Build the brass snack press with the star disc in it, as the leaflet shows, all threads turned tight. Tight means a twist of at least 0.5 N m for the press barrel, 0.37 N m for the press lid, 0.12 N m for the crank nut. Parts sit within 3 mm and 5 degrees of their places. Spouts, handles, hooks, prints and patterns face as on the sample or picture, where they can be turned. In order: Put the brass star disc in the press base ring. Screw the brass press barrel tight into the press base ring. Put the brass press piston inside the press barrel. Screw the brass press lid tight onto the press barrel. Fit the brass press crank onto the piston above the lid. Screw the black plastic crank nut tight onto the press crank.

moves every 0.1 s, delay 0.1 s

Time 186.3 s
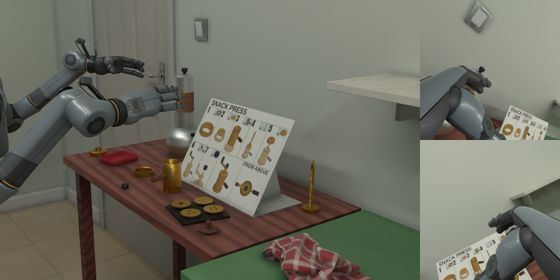C516 R465568584519527594593465491096t517487622i529606624m506607625r482607621e362621539 L427570735565520426424504435096t517513622i529394624m506393625r482393621e309619754

hold
R500499500 L500498500
R500495500e500495500 L500495500e500495500
R500489500e500489500 L500490500e500489500
R500484500e499484500 L499485500e499484499
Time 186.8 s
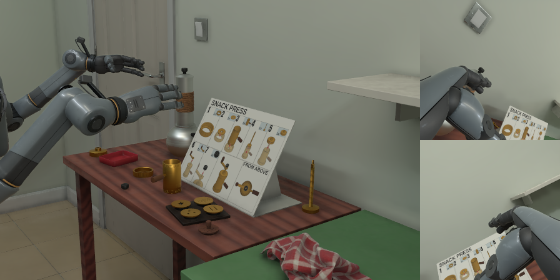C516 R465567584519527594593465491096t517487622i529606624m506607625r482607621e362620539 L427568735565520426424504435096t517513622i529394624m506393625r482393621e309618755

R499480500e500480500 L499480500e500480500
R500476500e501478499 L500476500e501477501
R500474500e502477499 L500473500e502476502
R500475500e502477499 L500475500e502477502
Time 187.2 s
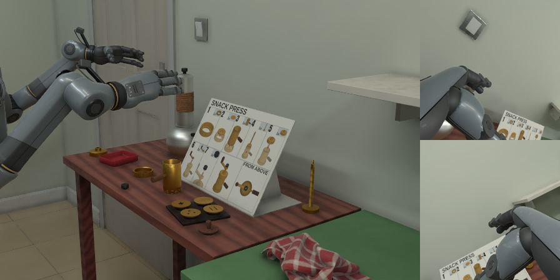C516 R465557584519527594593465492096t517487622i529606624m506607625r482607621e362612538 L427559735565520426424504435096t517513622i529394624m506393625r482393621e309610755

R500479500e500480500 L500479500e500479500
R500481500e499480501 L500481500e500480499
R500480500e499479500 L500479500e500479499
R500479500e500479500 L500478500e500478500
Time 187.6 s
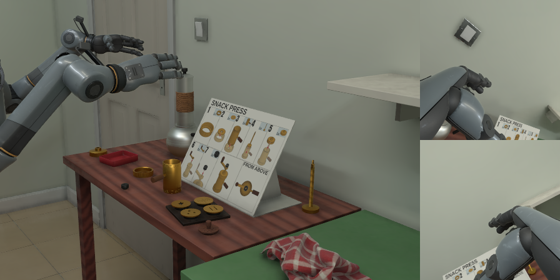C516 R465548584519527594593465491096t517487622i529606624m506607625r482607621e363603538 L427549735565520426424504435096t517513622i529394624m506393625r482393621e310600755

R500478500e500479500 L500478500e500478501
R500479500e500479500 L500480500e499479500
R499479500e500479500 L500479500e500480500
R499480500e499480500 L500480500e500480499
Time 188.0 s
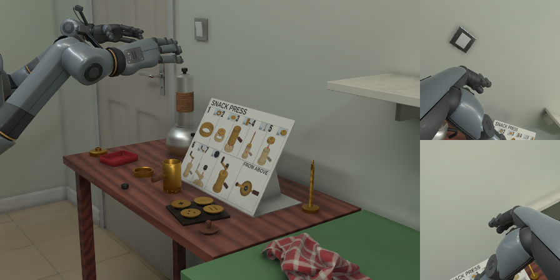C516 R465537584519527594593465492096t517487622i529606624m506607625r482607621e363591538 L427539735565520426424504435096t517513622i529394624m506393625r482393621e310589755

R500480500e500479500 L500479500e500480500
R500479500e500479500 L500480500e499479500
R500479500e500479500 L500479500e499479500
R500478500e500479500 L499479500e500479500
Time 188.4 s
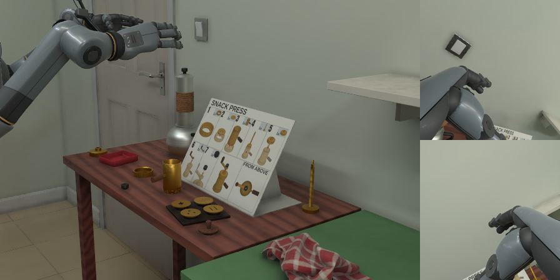C516 R465528584519527594593465492096t517487622i529606624m506607625r482607621e363582538 L427530735565520426424504435096t517513622i529394624m506393625r482393621e310580755

R500480500e500480500 L499479500e500480500
R500480500e500480500 L500480500e500480500
R500480500e500480500 L500480500e500480500
R500480500e500480500 L500480500e500480500
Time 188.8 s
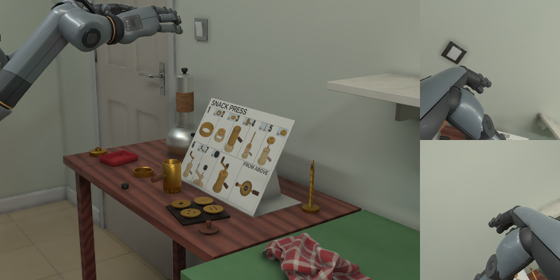C516 R465521584519527594593465491096t517487622i529606624m506607625r482607621e363576538 L427522735565520426424504435096t517513622i529394624m506393625r482393621e310573755

R500481500e499481501 L500481500e500481499
R500484500e498481502 L500484500e498482498
R500489500e497485502 L500489500e497486497
R499494500 L500494500
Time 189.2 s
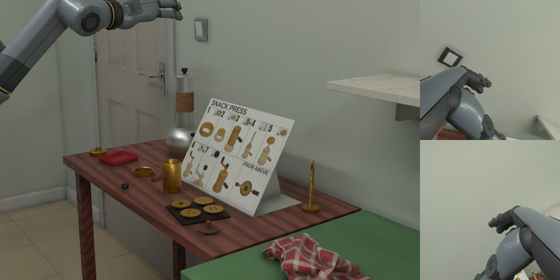C516 R465513584519527594593465491096t517487622i529606624m506607625r482607621e362567538 L427515735565520426424504435096t517513622i529394624m506393625r482393621e309565755

R500498500
hold
hold
hold
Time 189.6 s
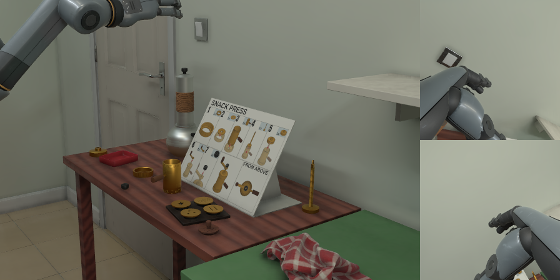C516 R465513584519527594593465491096t517487622i529606624m506607625r482607621e362566539 L427514735565520426424504435096t517513622i529394624m506393625r482393621e309563754

hold
hold
Lr501511502
Lr504542495
Lr505562468
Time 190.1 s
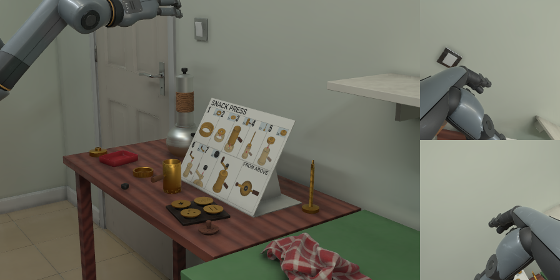C516 R465513584519527594593465491096t517487622i529606624m506607625r482607621e362565539 L427514735565520426424504435096t517513622i529394624m506393625r483401622e309563754

Lr503550450
Lr501522458
hold
Lr500501493
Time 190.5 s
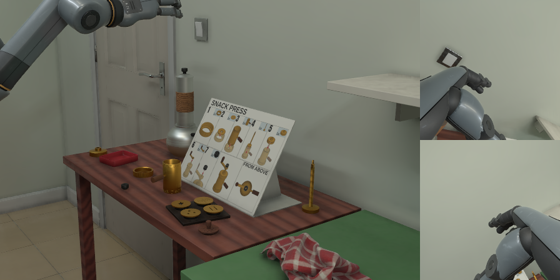C516 R465513584519527594593465491096t517487622i529606624m506607625r482607621e362565539 L427514735565520426424504435096t517513622i529394624m506393625r487461573e309563754

Lr500499495
L499500500499500500500
L498501499497501501500
L497503497493501502500e496499500
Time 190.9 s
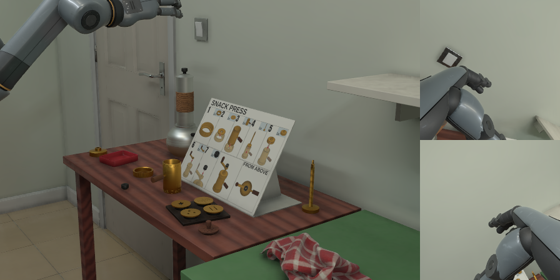C516 R465513584519527594593465491096t517487622i529606624m506607625r482607621e362565539 L426514735564520426424503435096t517513622i529394624m506393625r487460567e309563754

L496505495487502504500e492498501
L494507493482503506500e489498501
L493509492477504508500e487498501
L491511492471504511500e485497501
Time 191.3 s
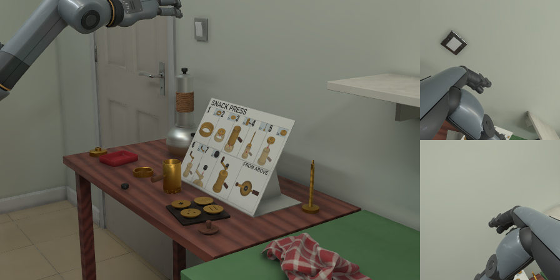C516 R465513584519527594593465491096t517487622i529606623m506607625r482607621e362565539 L424517731560505420422480440096t517513622i529394623m506393625r487460567e304563755

L490512492466504514500e482496501
L489514493462504516500e480495500
L489516495458503519500e478494500
L489520497454502522500e477493500
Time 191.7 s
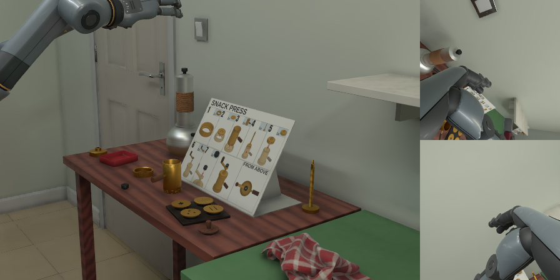C516 R465512584519527594593465491096t517487622i529606624m506607625r482607621e362565539 L420521729558478422428441463096t517513622i529394623m506393625r487460567e298561755

L489523500450501526500e475491500
L489527503446500529500e475489499
L489531505443498532500e474487499
L488536507442496535500e475486499
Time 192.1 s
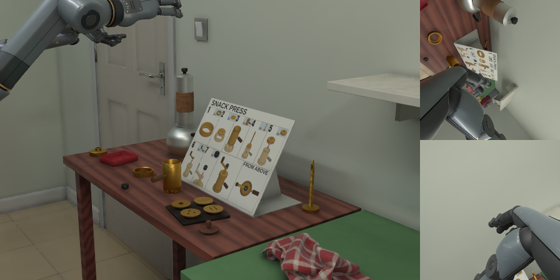C516 R465512584519527594593465492096t517487622i529606624m506607625r482607621e362565539 L416530730573453450459412524096t517513622i529394623m506393625r487460567e288557755

L487540508440495538500e476484499
L485545508438494540500e477483498
L482550508437492541500e478481498
L479553507437490542500e479480498
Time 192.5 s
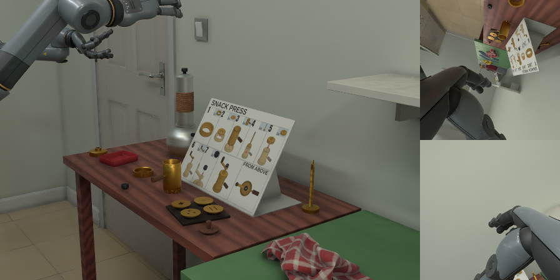C516 R465512584519527594593465491096t517487622i529606624m506607625r482607621e362565539 L409553735599485497498465594096t517513622i529394623m506393625r487460567e275548754

L475554505438488543500e481480498
L472554503438487543500e483480498
L469553501439485542500e484479498
L466550499442484540500e488478499
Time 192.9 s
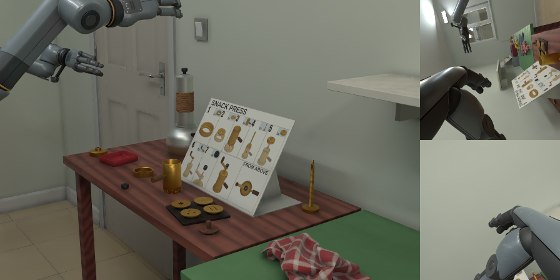C516 R465512584519527594593465491096t517487622i529606624m506607625r482607621e362566539 L399575737591542502480540589096t517513622i529394623m506393625r487460567e269542753

L464547498444483539500e489478499
L464543498447481536500e491480499
L464540498451480534500
L465536497455481532500
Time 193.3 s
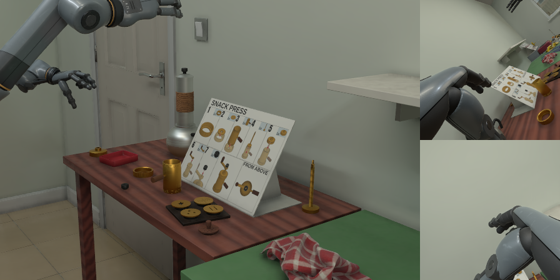C516 R465513584519527594593465491096t517487622i529606624m506607625r482607621e362565539 L382596735559575470430566528096t517513622i529394623m506393625r487460567e264533753

L467531497460481529500
L469527497465482525500
L471523498469483522500
L475519499474485518500
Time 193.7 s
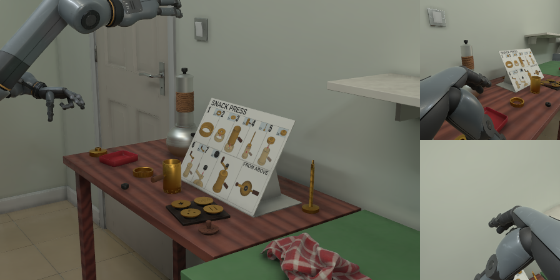C516 R465512584519527594593465491096t517487622i529606624m506607625r482607621e362565539 L367609733541569440409532475096t517513622i529394623m506393625r487460567e262526752

L479516499480487515500
L484512499485490512500
L489508499490493508500
L495504500495497504500
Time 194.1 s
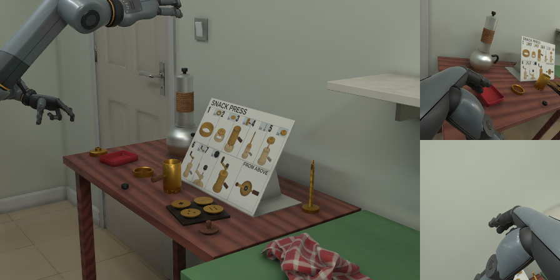C516 R465512584519527594593465491096t517487622i529606624m506607625r482607621e362565539 L359615732540558429412503453096t517513622i529394623m506393625r487460567e261523752

hold
L500500500
hold
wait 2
Rr500497501
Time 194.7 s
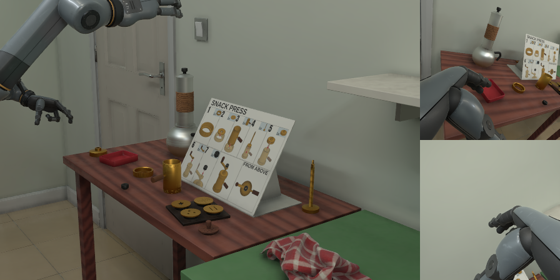C516 R465512584519527594593465491096t517487622i529606624m506607625r482607621e362565539 L358615732540557428412500452096t517513622i529394623m506393625r487460567e261522752

Rr502477499
Rr505443481
Rr504441456
Rr502464452
